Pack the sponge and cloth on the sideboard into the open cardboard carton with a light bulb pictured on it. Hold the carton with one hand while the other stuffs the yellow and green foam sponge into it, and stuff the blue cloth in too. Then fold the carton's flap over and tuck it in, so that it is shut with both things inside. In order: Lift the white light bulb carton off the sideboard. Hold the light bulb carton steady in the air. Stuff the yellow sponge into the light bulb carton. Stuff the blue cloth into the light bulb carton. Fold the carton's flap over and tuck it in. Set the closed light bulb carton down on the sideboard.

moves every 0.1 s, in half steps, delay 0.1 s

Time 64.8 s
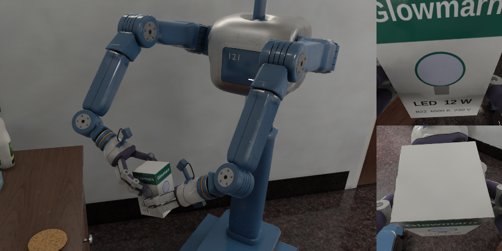C524 R479627446579545458453499412082t500450645i512549647m488550647e466540521 L486639441425553539552511585067t500545646i512460647m488462647e563546466

Rt500502500i500495500m500496500
Ri500495500m500496500
Rt500502500i500495500m500496500
Rt500503500i500495500m500496500
Rt500503500i500501500m500496500
Rt500505500i500501500m500496500
Rt500505500m500500499
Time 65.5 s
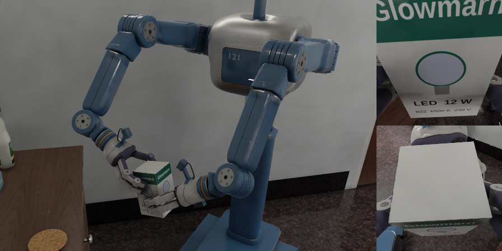C524 R479627446578545458453499412070t500456645i512543647m488543647e466540521 L486639441425553539552511585067t500545646i512460647m488462647e563546466

Rt500505500
Rt500501500i500498500m500498500
Rt500504500i500495500m500494500
Rt500505500i500493500m500492500
Ri500494500
Rt500507499
Ri500494499
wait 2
Lt500496500i500503500m500502500
Lt500499500i500499500m500500501
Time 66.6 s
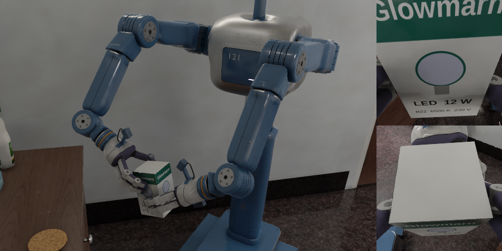C524 R479627446579545458453499412066t500459645i512542646m488542647e466540521 L486639441425553539552511585067t500545646i512460647m488462647e563546466

Lt500502500i500498500m500498500
Lt500504500i500496500m500496500
Lt500511500i500489500m500486499
Lt500511500i500489500
Lt500505500m500490500
Lm500496500
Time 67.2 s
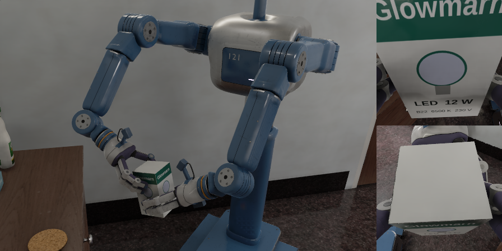C524 R479627446579545458453499412066t500459645i512542646m488542647e466540521 L486639441425553539552511585082t500552646i512452647m488454647e563546466

hold
Lt500499500
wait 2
L513494501
L534490492
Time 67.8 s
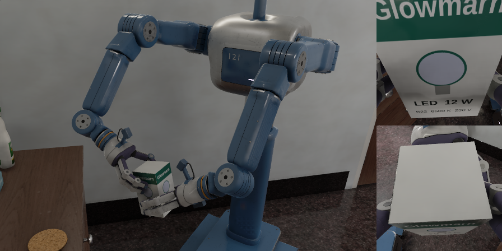C524 R479627446579545458453499412066t500459645i512542646m488542647e466540521 L486639441425553539552511585090t500554646i512447647m488447647e563546466

R491496510 L555486480
R474494520 L568484472
R453494532500504500500 L566486471
R437494541503508501500 L554488478
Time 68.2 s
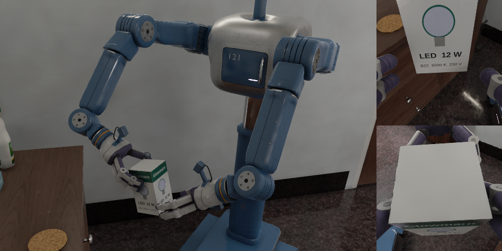C524 R475626448578545458453499412066t500459645i512542646m488542647e465540523 L498637435424553539551511585090t500554646i512447647m488447647e569543462

R420496551505516502500 L535492489
R407496561506524504500 L515494500
R398496567506528504500
R395496568506530504500
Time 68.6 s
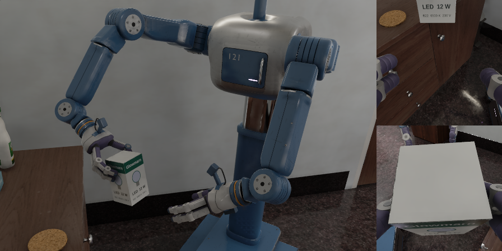C524 R459626457573547450443501418066t500459645i512542646m488542647e454537533 L504636432425553539552511585090t500554646i512447647m488447647e575542460

R393498569508532503500
R394500571507532506500
R397510569508530508500
R398522571510532507500
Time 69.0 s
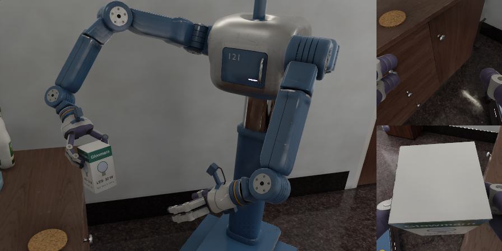C524 R436626471558551437425503433066t500459645i512542646m488542647e443535551 L504636432425553539552511585090t500554646i512447647m488447647e575542460

R400532570510532509500
R404542571511532510500
R415546564511530510500
R429546553511526510500
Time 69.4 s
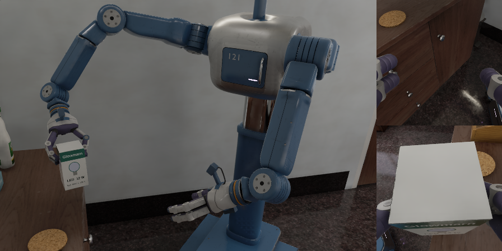C524 R411635487537559429411502455066t500459645i512542646m488542647e436539565 L504636432425553539552511585090t500554646i512447647m488447647e575542460

R452546539510518507500
R479542522506508504500
R498536510
R502524505501502502500
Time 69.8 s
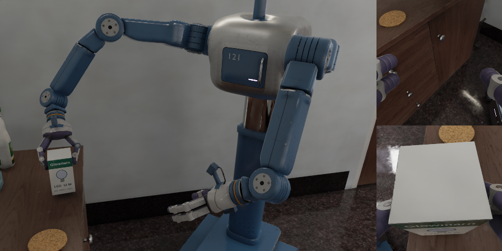C524 R402646493528564428406501465066t500459645i512542646m488542647e435546566 L504636432425553539552511585090t500554646i512447647m488447647e575542460

R502512505
hold
hold
hold
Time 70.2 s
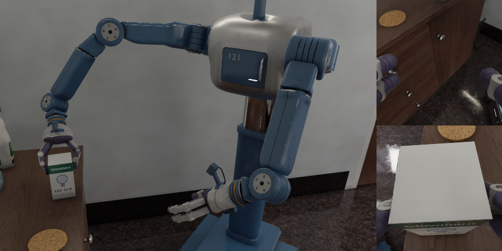C524 R402649493527564428406501465066t500459645i512542646m488542647e435549564 L504636432425553539552511585090t500554646i512447647m488447647e575542460

Rt500504500i500497500m500497500
Rt500501500i500500501m500500501
Rt500498500i500502500m500502500
Rt500496500i500504500m500504500
Rt500488500i500510500m500510500
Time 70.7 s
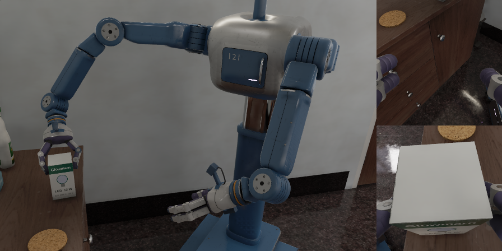C524 R402649493527564428406501465069t500458645i512543647m488544647e435549564 L504636432425553539552511585090t500554646i512447647m488447647e575542460

Rt500485500i500513500m500513500
Rt500489500i500510500m500509500
Ri500505500
hold
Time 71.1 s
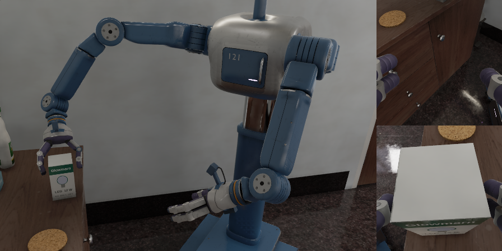C524 R402649493527564428406501465095t500443646i512556647m488555647e435549564 L504636432425553539552511585090t500554646i512447647m488447647e575542460

hold
hold
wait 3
R495494519
R487492541
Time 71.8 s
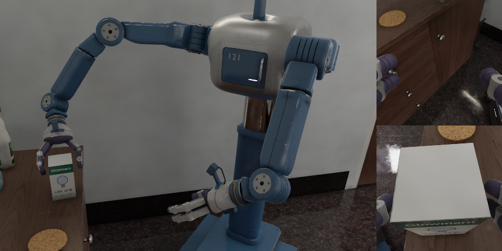C524 R402649493527564428406501465096t500443646i512556647m488555647e435549564 L504636432425553539552511585090t500554646i512447647m488447647e575542460

R479484557
R475472568501500502500
R476456570
R481436565
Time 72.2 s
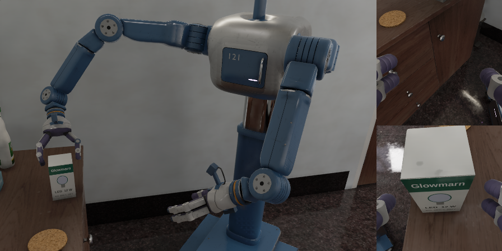C524 R398646502527564428406500465096t500443646i512556647m488555647e433548573 L504636432425553539552511585090t500554646i512447647m488447647e575542460

R487432554
R491442543
R495460533
hold
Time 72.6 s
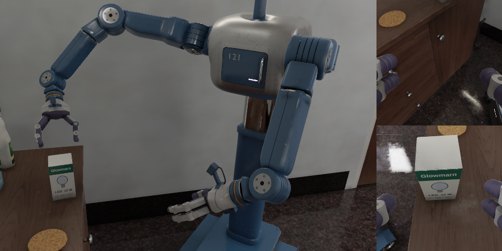C524 R394633513527564428406500465096t500443646i512556647m488556647e433542590 L504636432425553539552511585090t500554646i512447647m488447647e575542460

hold
hold
hold
hold
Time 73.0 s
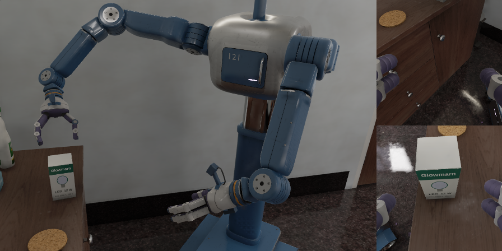C524 R394633513527564428407500465096t500443646i512556647m488556647e433542592 L504636432425553539552511585090t500554646i512447647m488447647e575542460

hold
R506490513
hold
hold
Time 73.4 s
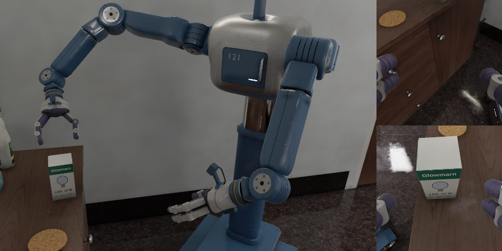C524 R394633513527564428407500464096t500443646i512556647m488556647e433542592 L504636432425553539552511585090t500554646i512447647m488447647e575542460

hold
hold
hold
hold
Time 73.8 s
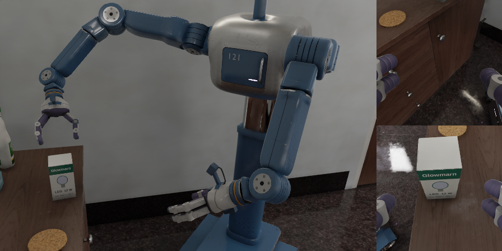C524 R394633513527564428407500464096t500443646i512556647m488556647e433542592 L504636432425553539552511585090t500554646i512447647m488447647e575542460

hold
hold
hold
hold
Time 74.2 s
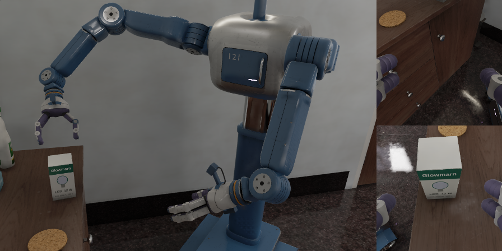C524 R394633513527564428407500464096t500443646i512556647m488556647e433542592 L504636432425553539552511585090t500554646i512447647m488447647e575542460

done
